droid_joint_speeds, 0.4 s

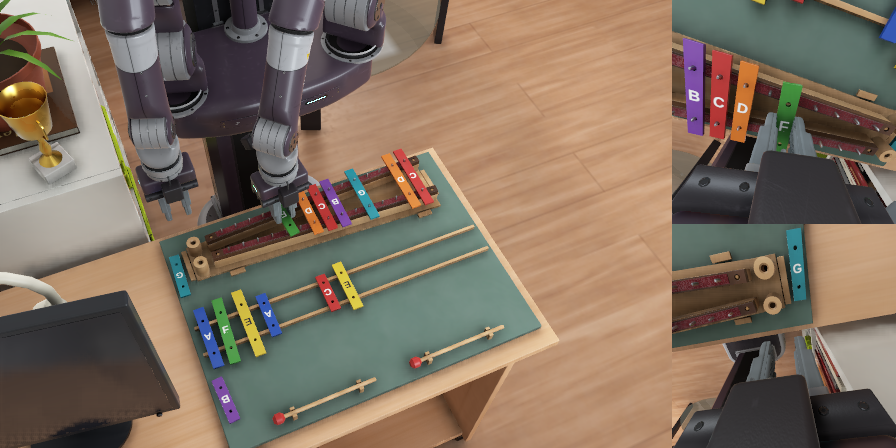R joints 20 -1 32 135 0 13 -19, 255 -260 118, 1 0 -100, -1 -100 0, 26. L joints -45 23 31 98 0 29 51, 321 -73 89, 0 1 -100, 9 -100 -1, 19. Torso joints 649. Base. Camera 1063 -299 1189, -51 23 -83, 40 92 1

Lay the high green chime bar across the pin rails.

[0.00, 0.00, 0.00, 0.00, 0.00, 0.00, -0.01, 0.72, -0.02, 0.02, 0.00, -0.02, -0.01, 0.00, -0.15, 1.00, 0.000, 0.000, 0.000, 0.000]
